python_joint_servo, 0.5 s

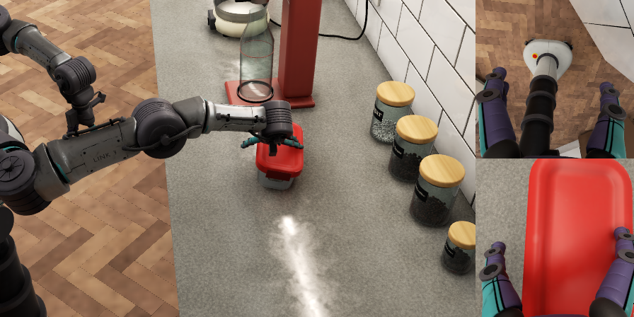R joints 110 29 -19 34 46 -67 3, 482 -368 983, 46 35 -81, 62 -78 1, 83, tips 0 -53 94, 8 57 92, -8 66 86. L joints 105 5 80 100 103 79 2, 272 -37 962, 0 0 -100, 0 -100 0, 83, tips 0 50 96, 8 -49 97, -8 -49 97. Torso joints 330. Camera -383 -910 1813, 62 44 -65, 59 -81 1
right.servo_j([1.918, 0.497, -0.331, 0.592, 0.804, -1.172, 0.057])
right.gripper.move(0.083)
right.move_thumb(0.000, -0.053, 0.094)
right.move_index(0.008, 0.057, 0.092)
right.move_middle(-0.008, 0.066, 0.086)
left.servo_j([1.830, 0.095, 1.394, 1.739, 1.805, 1.383, 0.029])
left.gripper.move(0.083)
left.move_thumb(0.000, 0.050, 0.096)
left.move_index(0.008, -0.049, 0.097)
left.move_middle(-0.008, -0.049, 0.097)
torso.move(0.330)

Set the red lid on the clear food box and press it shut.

right.servo_j([1.865, 0.508, -0.316, 0.515, 0.810, -1.221, 0.086])
right.move_thumb(0.000, -0.054, 0.093)
right.move_index(0.008, 0.054, 0.094)
right.move_middle(-0.008, 0.030, 0.101)
left.servo_j([1.829, 0.093, 1.394, 1.733, 1.805, 1.385, 0.024])
